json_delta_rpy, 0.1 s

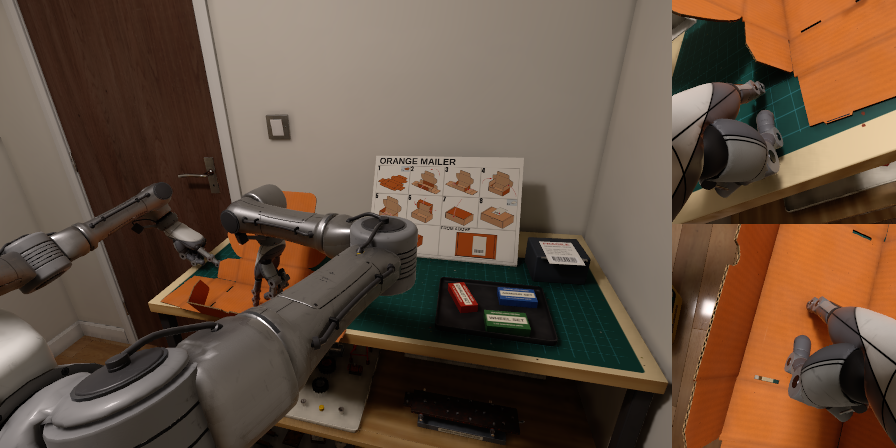R 610 -82 903, -27 -57 -78, 33 71 -63, 0, tips 29 90 94, 30 160 97, 6 44 69, -10 41 63. L 774 307 850, -3 9 -100, -20 98 10, 0, tips 29 -91 94, 29 -155 105, 5 -43 69, -11 -41 64. Base. Camera -43 -444 1419, 86 30 -41, 29 -95 -7

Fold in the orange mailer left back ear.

{"left": {"position": {"x": -12.2, "y": -2.6, "z": 2.0}, "rotation": {"roll": 0.3, "pitch": 0.1, "yaw": 0.5}}}
